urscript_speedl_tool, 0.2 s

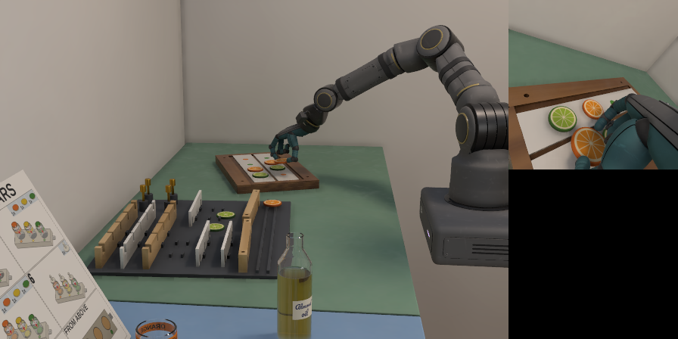R 70 467 1857, -21 96 -19, -67 0 74, 23, tips 13 14 91, 13 63 92, 5 37 55. Base. Camera 1370, 0 25 97, 100 1 0

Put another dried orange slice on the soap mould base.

speedl(in_tool([-0.012, 0.005, 0.020, 0.00, 0.00, 0.00]), a=5)
rq_move(229)
set_thumb([0.000, 0.000, 0.000])
set_index([0.000, 0.000, 0.000])
set_middle([0.000, 0.000, 0.000])
set_base([0.000, 0.000, 0.00])
